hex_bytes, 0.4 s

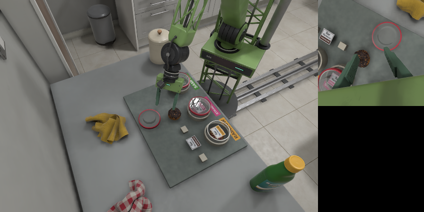R 26 748 526, -15 89 -44, -95 0 32, 68. Camera 834, 0 82 57, 100 0 0

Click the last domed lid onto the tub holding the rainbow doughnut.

8B2A669688EB9BB6E158B
